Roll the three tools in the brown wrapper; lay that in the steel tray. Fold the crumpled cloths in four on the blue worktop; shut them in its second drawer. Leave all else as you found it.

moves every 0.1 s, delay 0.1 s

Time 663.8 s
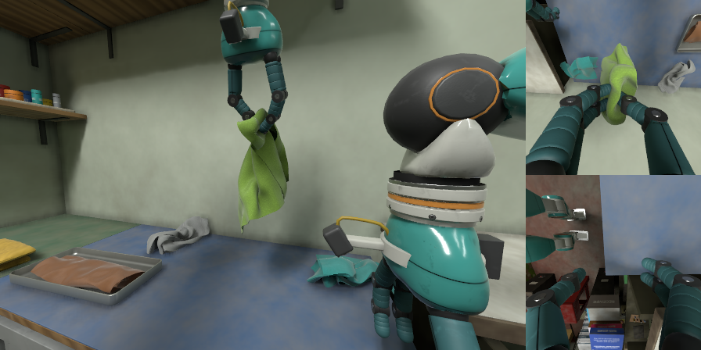C506 R536554291500600500526500597079t500451646i512548647m488547647e601493255 L499492332510594532404500530000t500509647i512491648m488492647e422433289 E517506

hold
hold
hold
hold
hold
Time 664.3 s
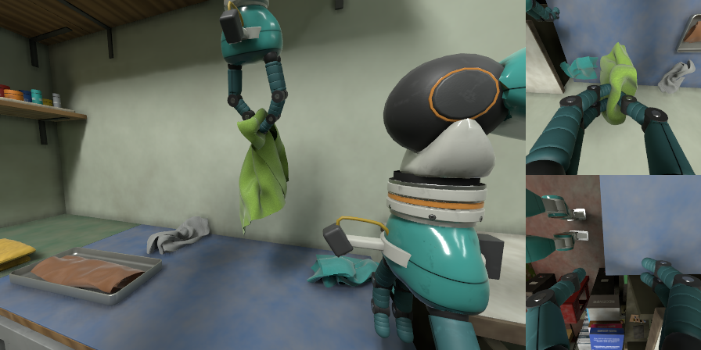C506 R536554291500600500526500597079t500451646i512548647m488547647e601493255 L499492332510594532404500530000t500509647i512491648m488492647e422433289 E517506

hold
hold
hold
hold
hold
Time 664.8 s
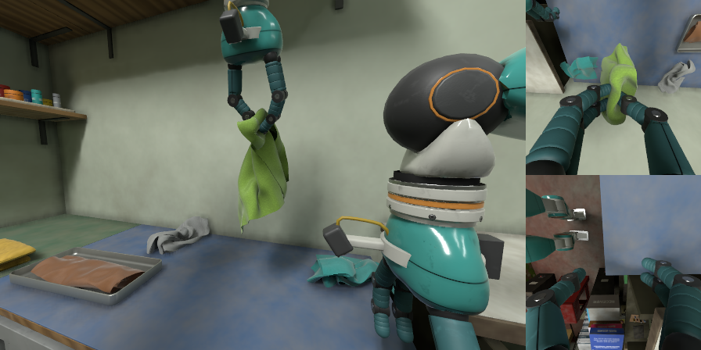C506 R536554291500600500526500597079t500451646i512548647m488547647e601493255 L499492332510594532404500530000t500509647i512491648m488492647e422433289 E517506

hold
hold
hold
hold
hold
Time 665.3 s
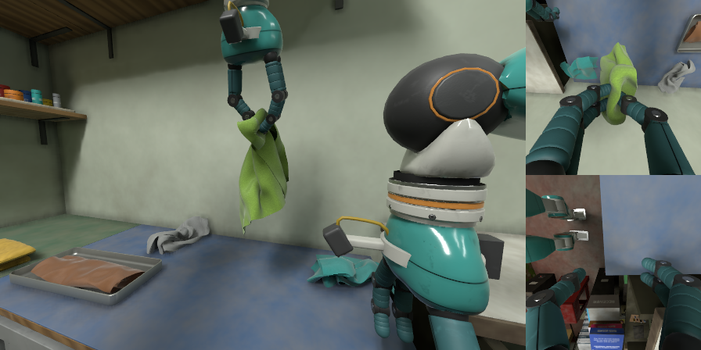C506 R536554291500600500526500597079t500451646i512548647m488547647e601493255 L499492332510594532404500530000t500509647i512491648m488492647e422433289 E517506

hold
hold
hold
R499498500501500503500t500503500i500498500m500498500 L499499500500498499500
R498495501502500506500t500512500i500489500m500489500 L497497499500497499500
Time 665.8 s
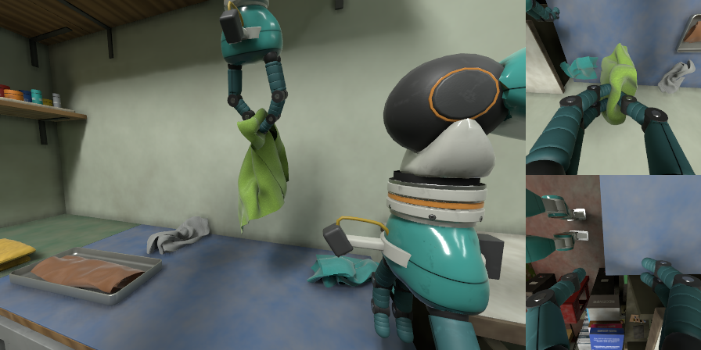C506 R536554291500600500526500597079t500451646i512548647m488547647e601493255 L499492332510594532404500529000t500509647i512491648m488492647e422433289 E517506

R498491502504501510500t500512500i500488500m500488500 L496494498499495498500
R496489502505501514500t500510500i500489500m500489500 L495493498499493497500
R496488502506501515500t500504499i500496499m500496499 L494492499499491497500
R496488503506501515500t500502500i500497500m500497500 L493492498499491498500
R495488503505501515500t500506499i500495499m500496499 L494492498499492498500
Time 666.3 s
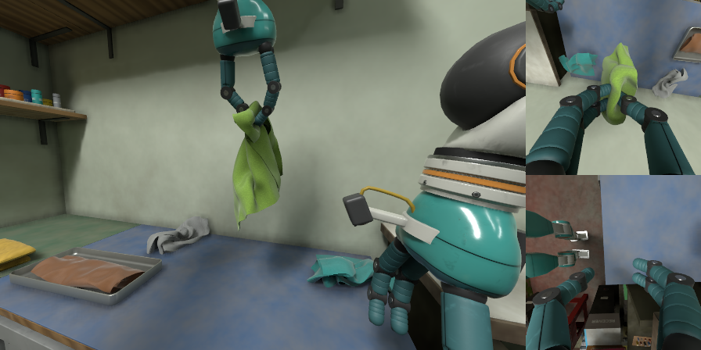C506 R533548292478597509528497596054t500465645i512535646m488535646e609495248 L497489332510594532402505517000t500509647i512491648m488492647e420432288 E517506

R495488503505501516500t500512498i500490499m500491499 L494493498499492497500
R495488503506502516500t500503500i500498500m500498500 L494493498499492497500
R496489502506502515500t500496501i500503501m500502501 L494492498499492497500
R495489502505501515500 L494492499499492497500
R495490503505501515500 L494492499499492497500
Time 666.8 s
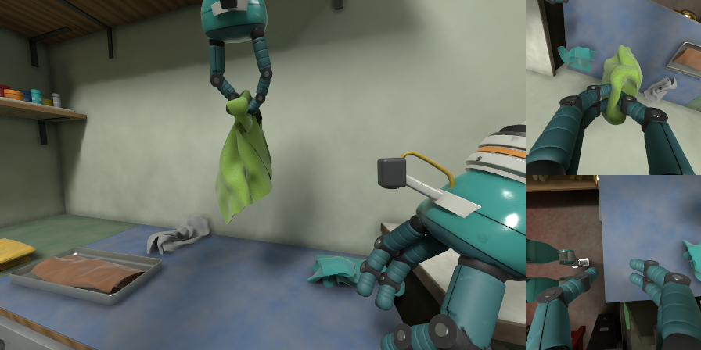C506 R530541294450584520531496595048t500468645i512532647m488532647e618500236 L493484331510594532401511501000t500509647i512491648m488492647e417431286 E517506

R494491504506501515500i500501500 L494492499499491497500
R492492503506501516500 L494492498499491497500
R491494504505502516500 L493493498499492498500e496495494
R490496504505502516500 L493493498499492498500
R489496504506501515500 L494491498499492497500
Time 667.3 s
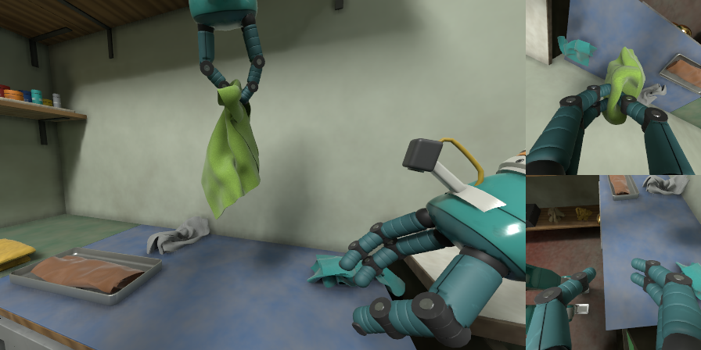C506 R526537296431566528535496594050t500466645i512533647m488533647e620507229 L490481330510594532402515486000t500509647i512491648m488492647e415430284 E517506

R489497504505501515500 L494493499499492497500
R489496505505502516500 L494492499499492497500
R489496505505502516500 L494492498499492497500
R489497504505501515500e493524491 L494492498499491497500
R489497504505501515500e491526491 L494492498499491497500
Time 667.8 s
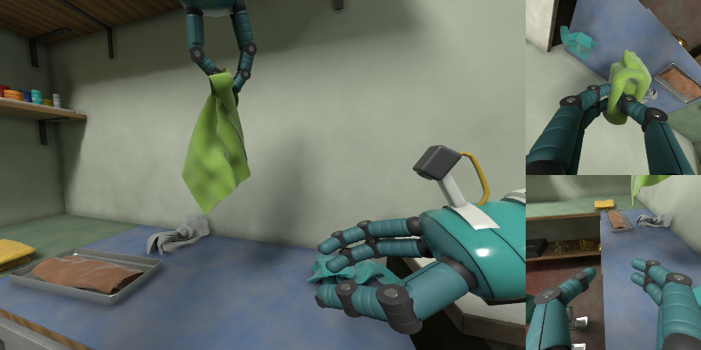C506 R519534298416541535538498593050t500466645i512533647m488533647e618519223 L487476329510594532406520471000t500509647i512491648m488492647e412429281 E517506

R488497504505502516500e487530490 L494493499499492498500
R488496505506502516500 L494492498499492498500
R489497505506502515500 L494492498499492497500
R488497504505502515500 L494493498499492497500
R488496504505502515500 L493493498499492497500
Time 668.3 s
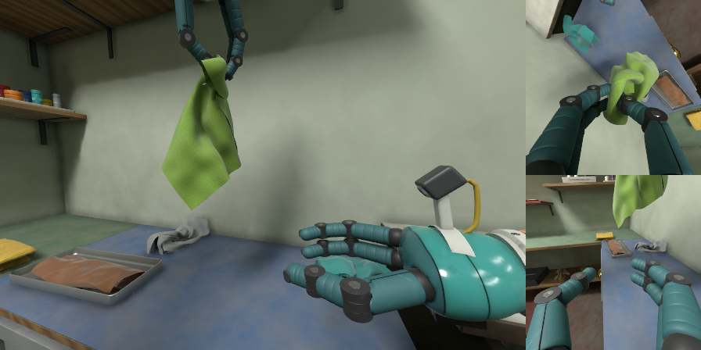C506 R512532301409509541541500591050t500466645i512533647m488533647e607539217 L483472328510594532414524455000t500509647i512491648m488492647e409427279 E517506

R488496505505501515500 L493492499499492497500
R488497505505501516500 L494492499499492497500e497495494
R488497505505502516500 L494492498499491497500
R488497504505502515500 L494492498499491497500
R488496504505502514500 L494492498500492498500
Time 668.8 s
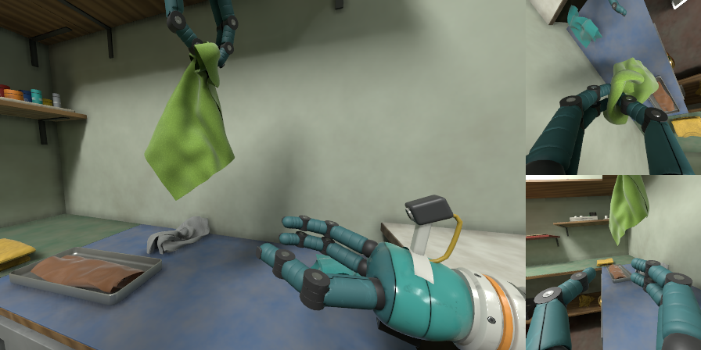C506 R507529303411482543543504590050t500466645i512533647m488533647e592553212 L480468327510594532423528443000t500509647i512491648m488492647e408426277 E517506

R490497504504502512500 L495495499500494498500
R493498503503501509500 L497496499499496499500
L499498500499498499500
L500499500500499500500
hold
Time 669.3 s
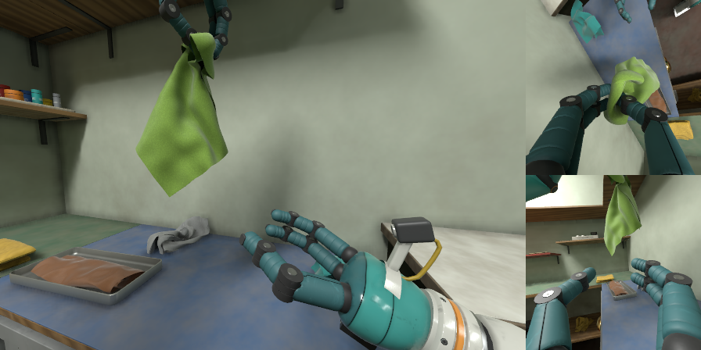C506 R504528305416466543544506590050t500466645i512533647m488533647e576561210 L478465327510594533428529437000t500509647i512491648m488492647e406425276 E517506

hold
hold
hold
hold
E508494
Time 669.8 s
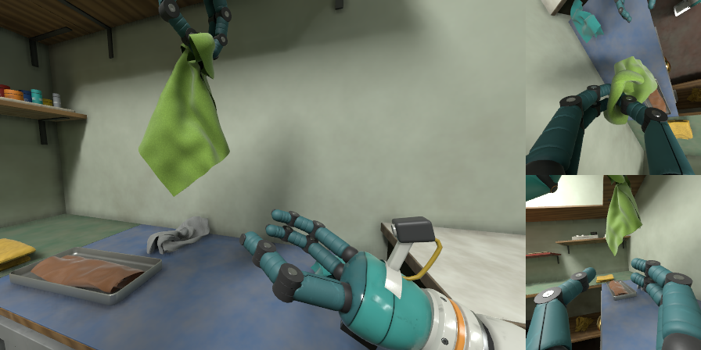C506 R504528305416466543544506590050t500466645i512533647m488533647e576561210 L478465327510594533428529437000t500509647i512491648m488492647e406425276 E517506

E524483
E537475
E533478
hold
hold
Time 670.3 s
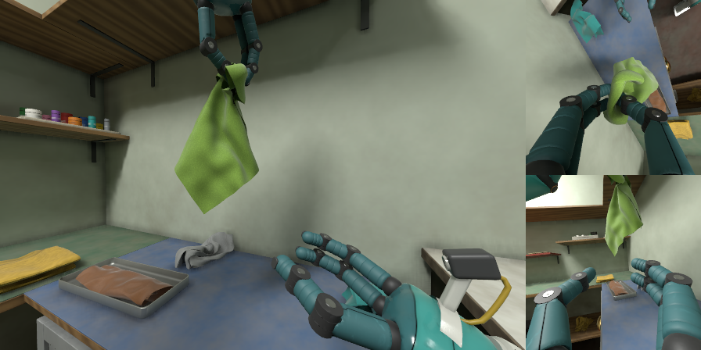C501 R511524302422466553554506584050t500466645i512533647m488533647e571558199 L489462327514594531421529446000t500509647i512491648m488492647e411422286 E525500

hold
hold
hold
hold
hold
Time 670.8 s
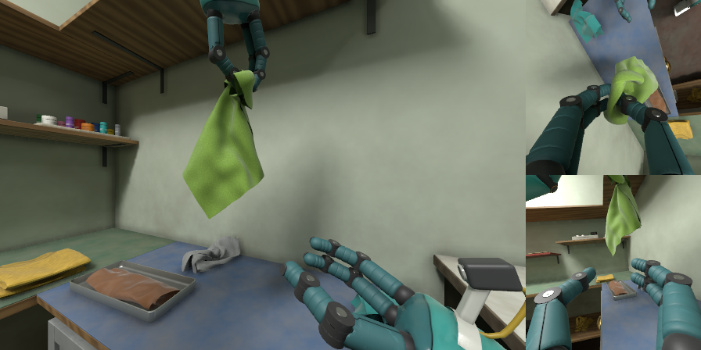C500 R512524301424466555557506582050t500466645i512533647m488533647e569558197 L490462327514594531420529448000t500509647i512491648m488492647e411422287 E526500

hold
hold
hold
R496499503501498500500t500501500i500499500m500499500
R493498508502497500500t500506499i500495499m500495499
R489496513502495499500t500503500i500496500m500496500
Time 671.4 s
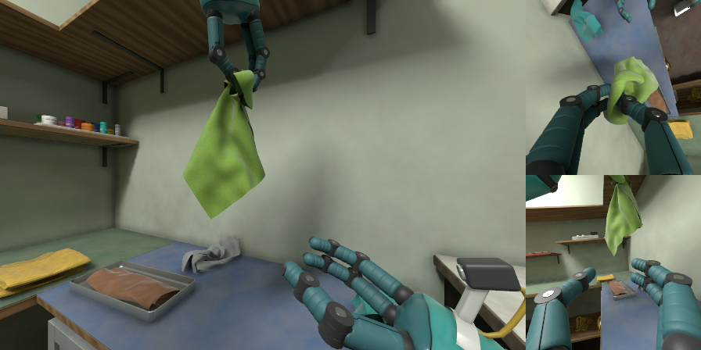C500 R511524302423466554556505583050t500466645i512533647m488533647e568558198 L490462327514594531420529448000t500509647i512491648m488492647e411422287 E526500

R486496517503493499500t500505499i500496499m500496499
R484495519504492499500t500512497i500491498m500491498
R484495520503493499500t500502500i500498500m500498500
R484495519503493499500t500497501i500501501m500501501
R483495519503493499500t500494502
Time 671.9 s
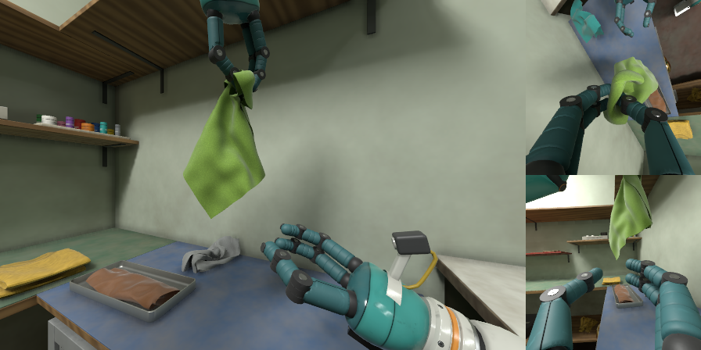C500 R503521312416464541544499590033t500476644i512525646m488525646e563552216 L490462327514594531420529448000t500509647i512491648m488492647e411422287 E526500

R483495518503492499500
R483494516503493499500m500501500
R482493514503495499500
R480493512e490487519
R479492510500499500500e491490514 L500500500
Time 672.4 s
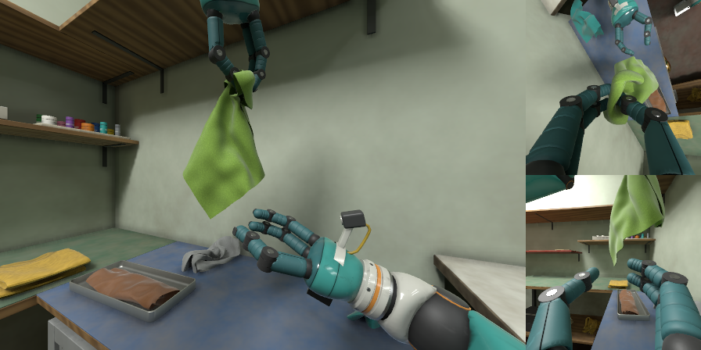C500 R494518319412463529533494594040t500471646i512528647m488528647e558546229 L490462327514594531420529448000t500509647i512491648m488492647e411422287 E526500

R478491508
R478492508
R479490507
R483492505
R488495503
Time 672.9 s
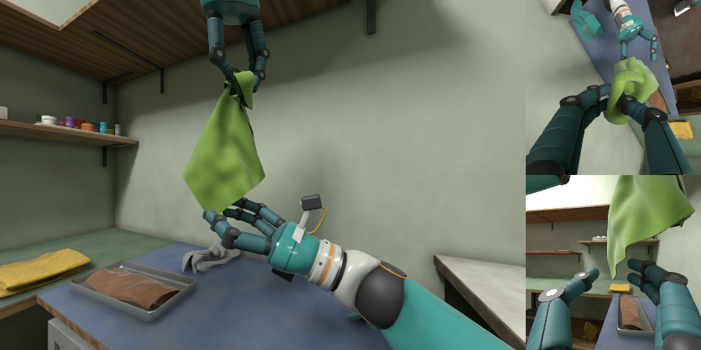C500 R483514324412463528532494594040t500471646i512528647m488528646e552542235 L490462327514594531420529448000t500509647i512491648m488492647e411422287 E526500

R495498502
hold
R500500500
hold
Rt500504500i500496500m500496500
Rt500505500i500495500m500495500
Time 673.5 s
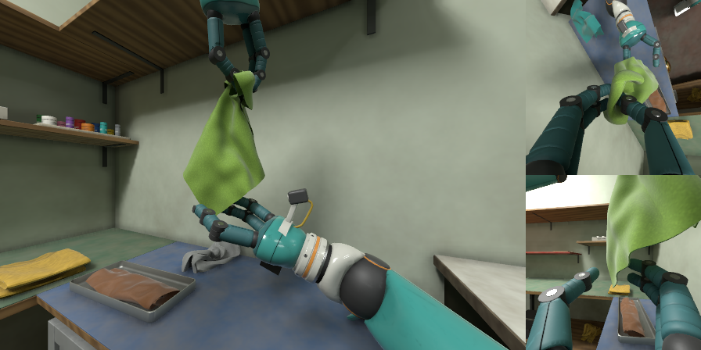C500 R480513325412463528533494594040t500471646i512528647m488528646e550541236 L490462327514594531420529448000t500509647i512491648m488492647e411422287 E526500

Rt500505500i500495500
Rt500505500i500495500m500495500
Rt500505500i500495500m500495500
Rt500505500i500495500m500495500
Rt500505500i500495500m500495500
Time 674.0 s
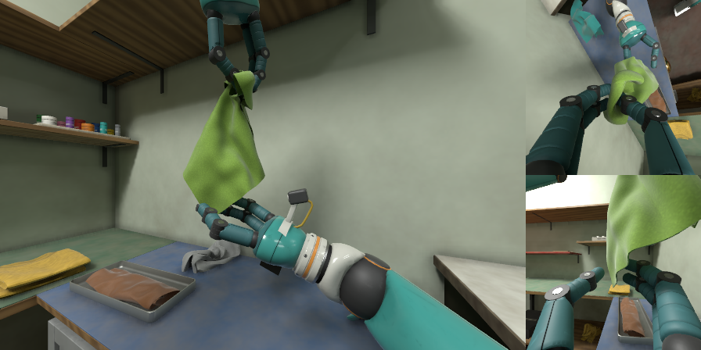C500 R480513325412463528533494594024t500479645i512520647m488520646e550541236 L490462327514594531420529448000t500509647i512491648m488492647e411422287 E526500

Rt500505500i500495500m500495500
Rt500505500i500495500m500495500
Rt500505500i500495500m500495500
Rt500505500i500495500m500495500
Rt500505500i500495500m500495500
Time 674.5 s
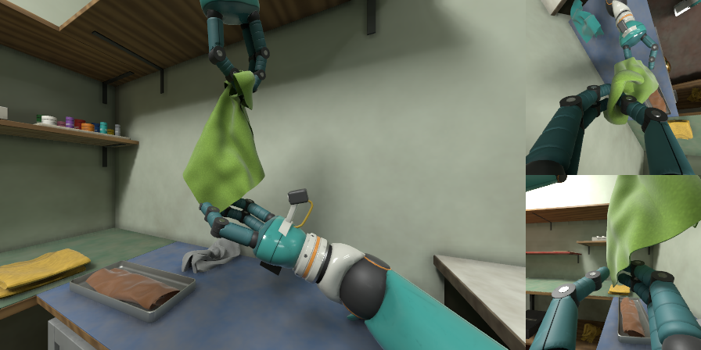C500 R480513325412463528533494594008t500488645i512512647m488512647e550541236 L490462327514594531420529448000t500509647i512491648m488492647e411422287 E526500

Rt500505500i500495500m500495500
Rt500505500i500495500m500495500
Rt500505500i500495500m500495500
Rt500505500i500495500m500495500
Rt500506500i500494500m500494500
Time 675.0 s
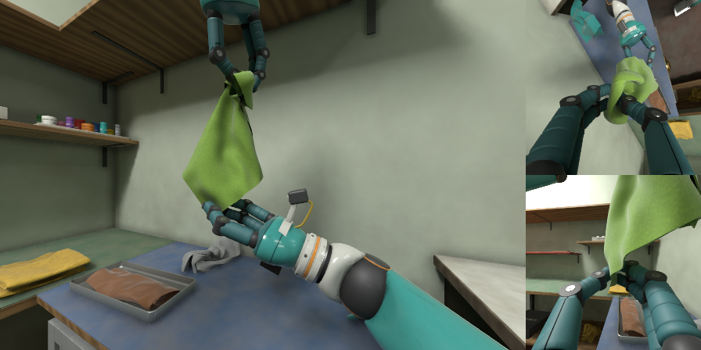C500 R480513325412463528533494594000t500493646i512507648m488506647e550541236 L490462327514594531420529448000t500509647i512491648m488492647e411422287 E526500

Rt500502499i500495499m500496499
Rt500512495i500490496m500491496
Rt500520489i500484492m500485492
Rt500526485i500480489m500481490
hold
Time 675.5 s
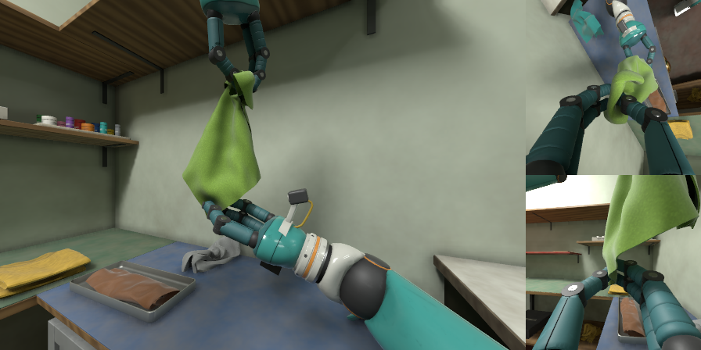C500 R480513325412463528533494594000t500495647i512505648m488504647e550541236 L490462327514594531420529448000t500509647i512491648m488492647e411422287 E526500

Rt500524486
hold
hold
hold
hold
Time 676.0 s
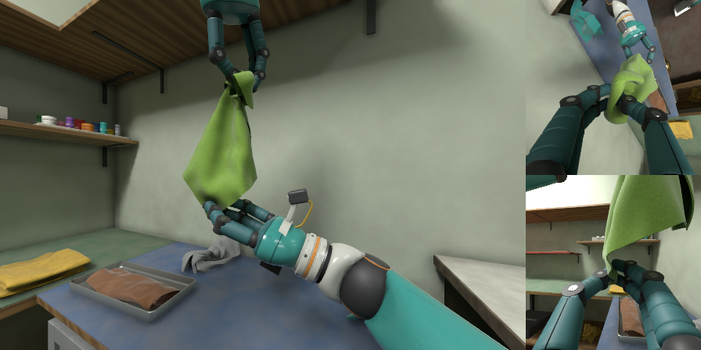C500 R480513325412463528533494594000t500495646i512505648m488503647e550541236 L490462327514594531420529448000t500509647i512491648m488492647e411422287 E526500

hold
hold
hold
hold
hold
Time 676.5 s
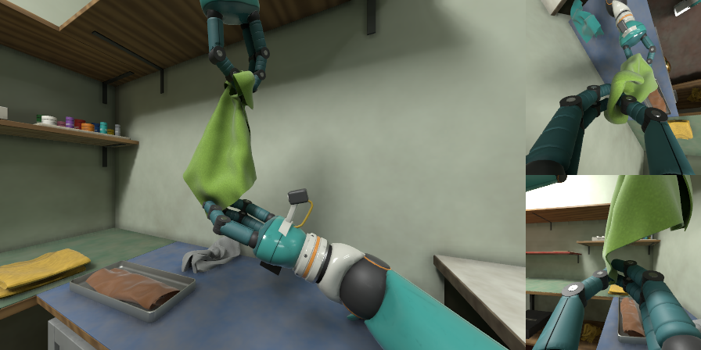C500 R480513325412463528533494594000t500495646i512505648m488503647e550541236 L490462327514594531420529448000t500509647i512491648m488492647e411422287 E526500

hold
hold
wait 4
R502499499499501497500 L498501501500502500500
R505497498497501494500 L495503502499504499500
R508495497495501490500 L491505503498506499500
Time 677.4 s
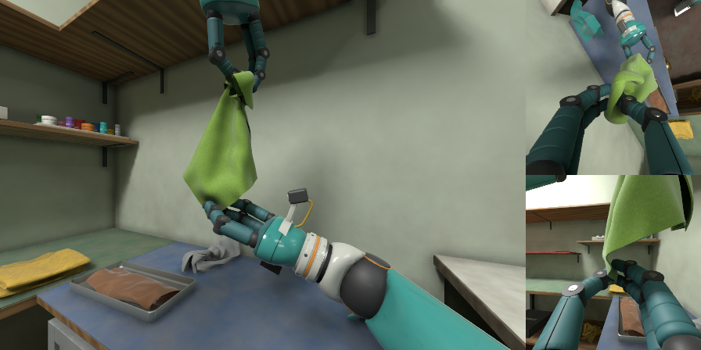C500 R480512325411466529533494594000t500495646i512505648m488503647e553541236 L490463327515594530419529450000t500509647i512491648m488492647e410423288 E526500

R510493497493502487500 L488507505498508499500
R511492496492503486500 L487507506498509499500
R511492495492503486500e545475505 L487507505498510499500
R511492495493502485500 L488508504498510499500
R511493496493502485500 L488508505498509499500
